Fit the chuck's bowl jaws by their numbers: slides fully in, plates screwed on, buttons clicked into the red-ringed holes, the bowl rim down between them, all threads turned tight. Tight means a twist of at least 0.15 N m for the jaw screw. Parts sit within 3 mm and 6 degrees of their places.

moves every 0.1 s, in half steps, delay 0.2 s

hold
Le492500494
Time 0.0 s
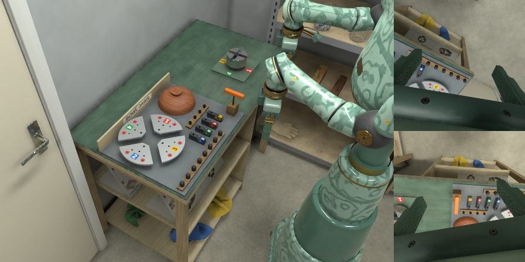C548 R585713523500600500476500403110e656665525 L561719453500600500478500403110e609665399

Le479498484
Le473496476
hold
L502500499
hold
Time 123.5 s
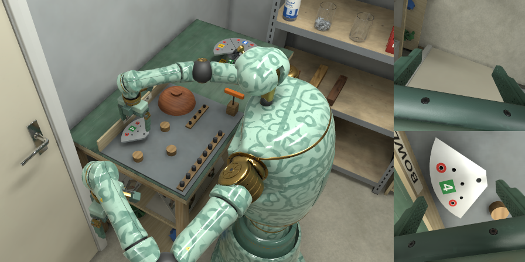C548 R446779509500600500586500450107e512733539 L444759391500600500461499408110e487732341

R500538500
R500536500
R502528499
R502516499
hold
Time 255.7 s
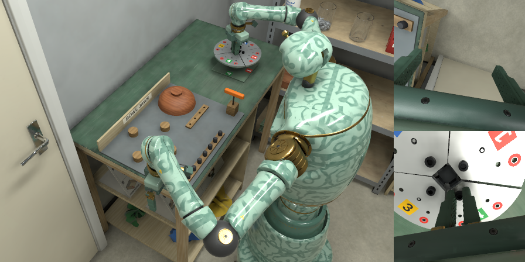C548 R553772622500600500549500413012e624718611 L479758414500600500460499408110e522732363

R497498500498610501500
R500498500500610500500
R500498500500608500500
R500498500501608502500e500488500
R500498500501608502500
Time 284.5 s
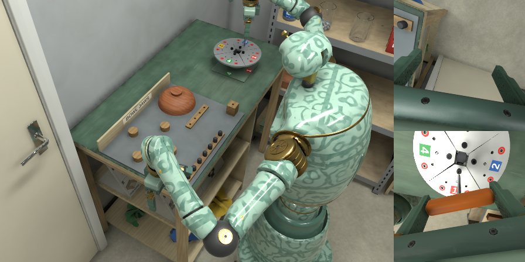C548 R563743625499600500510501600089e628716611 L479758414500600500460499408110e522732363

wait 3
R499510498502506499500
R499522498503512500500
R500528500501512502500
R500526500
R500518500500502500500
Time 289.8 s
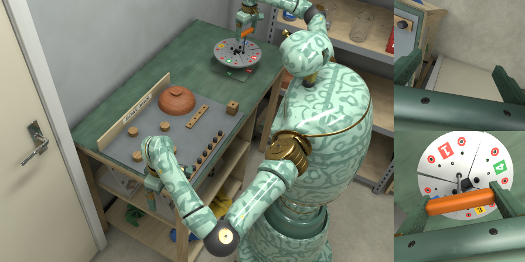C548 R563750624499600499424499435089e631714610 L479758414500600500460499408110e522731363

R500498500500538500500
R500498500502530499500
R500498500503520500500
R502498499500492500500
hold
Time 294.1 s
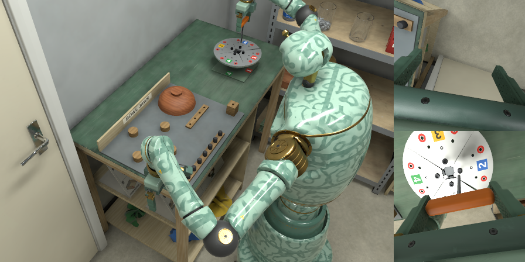C548 R560743634499600500544500590089e623715611 L479759414500600500460499408110e522731363

hold
hold
R501498502500500500500
hold
hold
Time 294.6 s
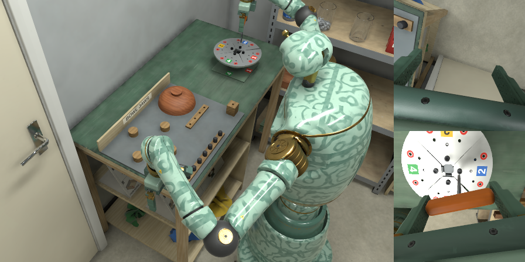C548 R560743634499600500528500596089e622716611 L479758414500600500460499408110e522731363

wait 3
R502502499501508502500
R502508499501520502500
R502514499501538502500
R500520500500548500500
R500522500500536500500
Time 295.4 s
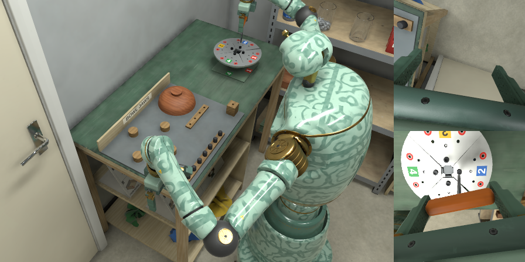C548 R560744635499600501537500593089e623716611 L479758414500600500460499408110e522731363

R502522499500518500500
R502516499501506502500
R502510499501504502500
R500506500500508500500
R500506500500514500500
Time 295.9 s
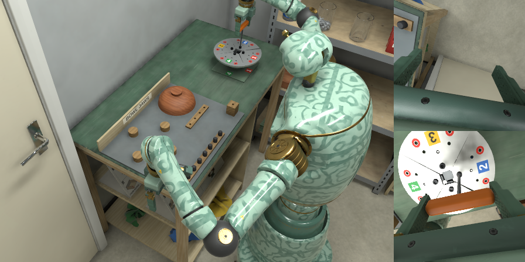C548 R560749635499600501556500583089e625718611 L479758414500600500460499408110e522731363

R500504500498518501500
R502500499498520501500
R502500499500520500500
R500498500500518500500
R500498500500512500500
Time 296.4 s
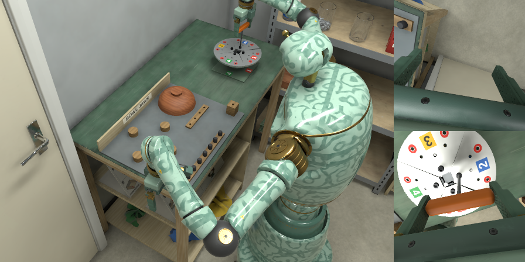C548 R560750635499600501566500575089e625718611 L479758414500600500460499408110e522731363

hold
hold
R502500499501522502500
R502500499501548502500
R500498500498574501500
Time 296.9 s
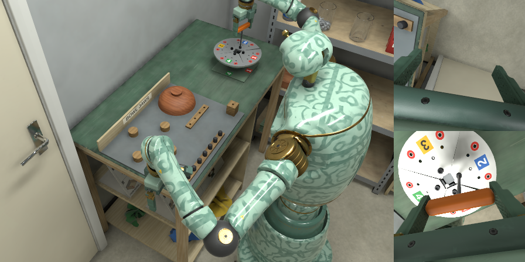C548 R560750635499600501573500569089e625718611 L479758414500600500460499408110e522731363

R500498500498592501500
R499500498500602500500
R499500498500606500500e500484500
R500498500498606501500
R500498500500606503500
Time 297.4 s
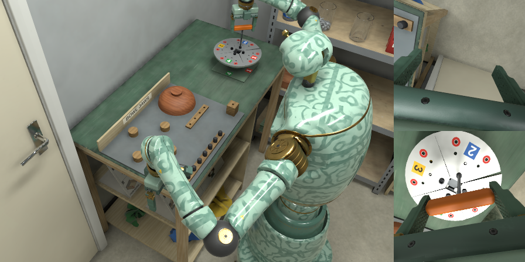C548 R560750635500600501600500509089e625717611 L479758414500600500460499408110e522731363

R500498500501606502500
R500498500501606502500
R500498500498606501500
R500498500498606501500
R500498500501606502500
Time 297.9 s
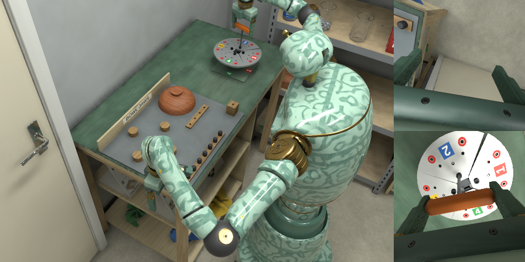C548 R560750634501600500565500424089e625714610 L479758414500600500460499408110e522731363

R500498500501602502500
R500498500501586502500
R500498500500566500500
R500498500500550500500
R500498500501542502500
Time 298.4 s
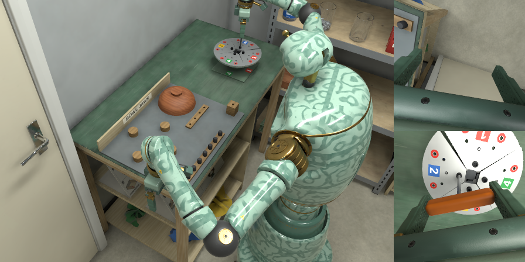C548 R560750635500600499480499402089e626712610 L479758414500600500460499408110e522731363

R500498500501538502500
R500498500501538502500
R500498500500538500500
R500498500501538502500
R502498499501538502500
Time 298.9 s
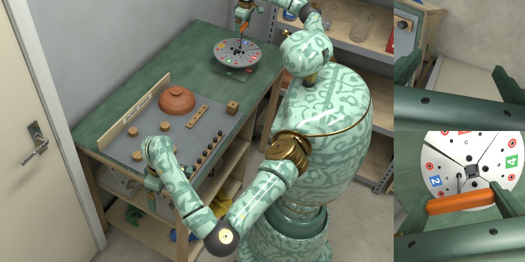C548 R560750635500600498444499417089e626712610 L479758414500600500460499408110e522731363

R503498500501538502500
R501498502500538500500
R500498500500540500500e500492497
R500498500500540500500
R500498500501538502500
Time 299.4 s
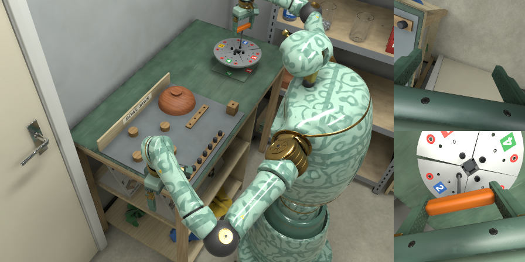C548 R560750635499600498419498441089e626711610 L479758414500600500460499408110e522731363

R500498500501538502500
R500498500501538502500
R500498500501540502500
R500498500501538502500
R500498500500530500500
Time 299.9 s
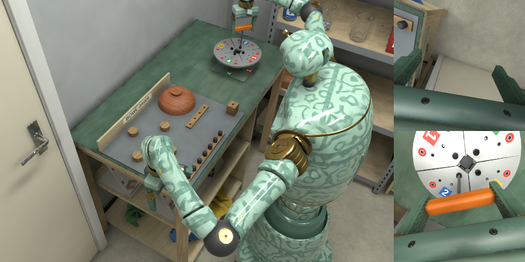C548 R560750635499600498404498473089e627710610 L479758414500600500460499408110e522731363

R500498500500494500500
hold
hold
hold
hold
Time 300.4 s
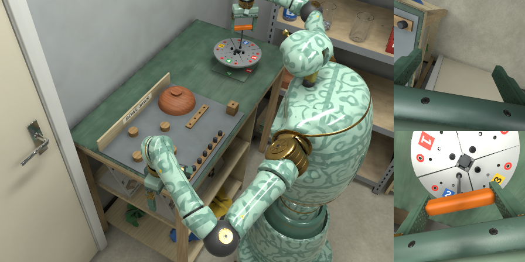C548 R560750635499600498401499483089e627710610 L479758414500600500460499408110e522731363

hold
R502496499
R502492499
R502488499
R500488500
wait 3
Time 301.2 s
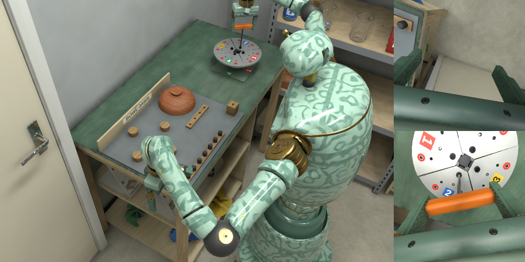C548 R560748635498600498401498483089e626709610 L479758414500600500460499408110e522731363

R502488499500494500500
R499478498500482500500
R496480498501454502500
R495490497501428502500
R493496498503408500500
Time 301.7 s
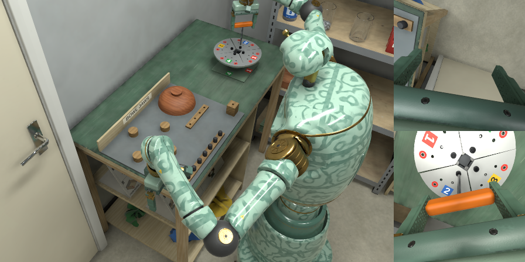C548 R560746634498600498403498474089e626709610 L479758414500600500460499408110e522731363

R493496498503398500500
R492496496503394500500
R492496496500394500500
R493496498500392500500
R493496498503392500500
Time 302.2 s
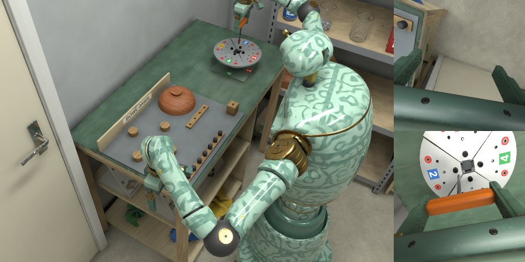C548 R558745634498600499457499410089e624710610 L479758414500600500460499408110e522731363

R492496496503392500500
R492496496503392500500
R490498498501394502500
R492498499503394500500
R492496496503392500500e490504500
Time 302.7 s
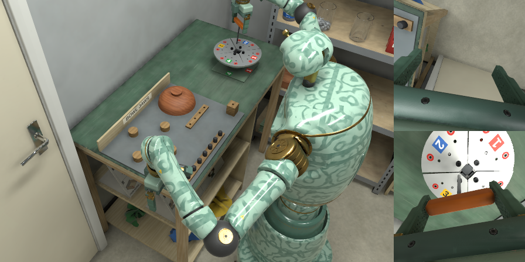C548 R555744633498600500550501413089e621712610 L479758414500600500460499408110e522731363

R492496496503392500500e490502500
R492496496502392499500
R493496498502394499500
R493496498502394499500
R492496496503392500500
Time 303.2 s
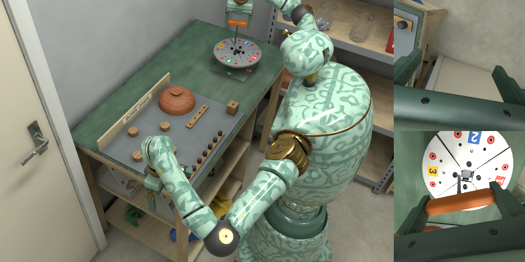C548 R553744633499600500600501492089e618714611 L479759414500600500460499408110e522731363

R492496496503392500500e490504500
R492496496502394499500e494494499
R493496498502400499500e494492499
R493496498500410500500
R496496498500434500500
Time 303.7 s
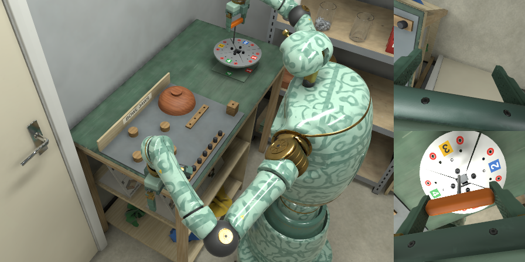C548 R551743632499600501564500577089e615715611 L479759414500600500460499408110e522731363

R499498498500458500500e497498500
R499500498502480499500
R500498500
hold
hold
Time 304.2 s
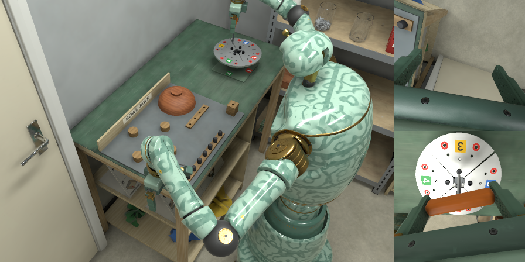C548 R550743632499600501525499597089e614715610 L479758414500600500460499408110e522731363

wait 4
R500510500500504500500
R498520501500510500500
R498526501498510501500
R501524502498506501500
R503518500
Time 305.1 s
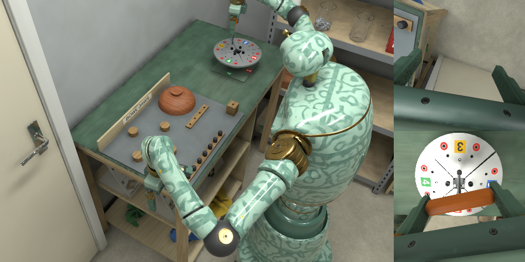C548 R549745632499600501530499595089e614717611 L479758414500600500460499408110e522731363

R502510499500502500500
R500506500500508500500
R500504500500516500500
R502504499500518500500
R500504500500520500500
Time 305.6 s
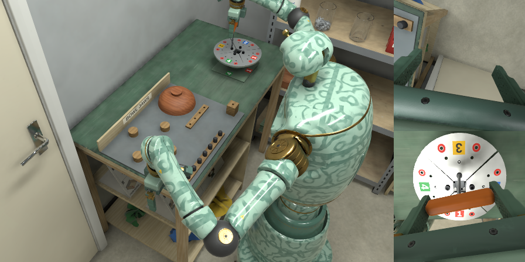C548 R549749632499600500533500594089e615718611 L479758414500600500460499408110e522731363

R500504500500520500500
R500504500500518500500
R501504502500512500500
hold
hold
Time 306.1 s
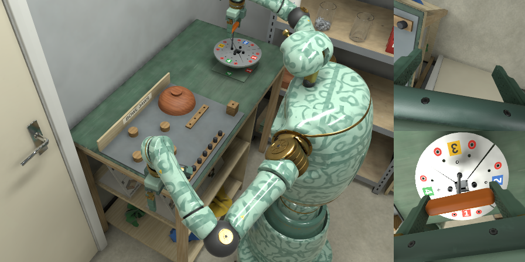C548 R549749632499600501550500587089e615717611 L479759414500600500460499408110e522731363

hold
R500500500
R500498500
R502494499
R503490500
hold
